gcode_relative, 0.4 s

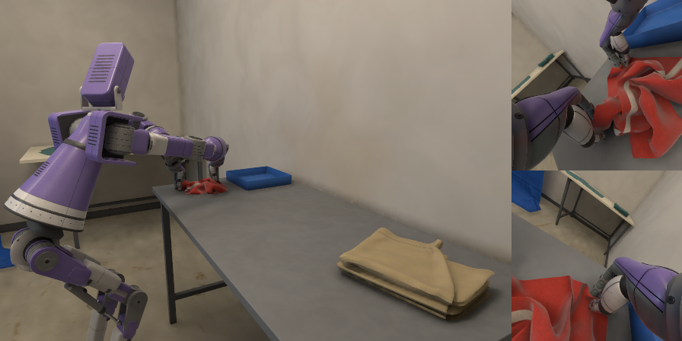R 670 38 816, -1 0 -100, 44 90 0, 5, tips 14 35 125, 21 54 126, 4 56 126, -12 53 122. L 477 56 819, 0 -1 -100, -76 -65 1, 4, tips 15 -34 124, 21 -55 126, 4 -51 126, -12 -51 122. Base. Camera -459 -1336 1273, 71 67 -22, 68 -73 -1

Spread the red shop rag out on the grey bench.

T1 G91 G1 X-0.1 Y0.4 Z1.4 A0.0 B0.0 C0.0 S0.3
T1 M100 (thumb) 0.4 2.3 -0.6
T1 M100 (index) 0.2 -4.2 -1.5
T1 M100 (middle) -0.1 -6.2 -0.6
T1 M100 (ring) 0.0 -3.5 0.1
T2 G91 G1 X-0.5 Y-0.1 Z-2.4 A0.0 B0.0 C0.0 S0.0
T2 M100 (thumb) 0.0 -4.4 0.0
T2 M100 (index) 0.0 5.3 -1.2
T2 M100 (middle) 0.0 2.9 0.1
T2 M100 (ring) 0.0 1.3 -0.5
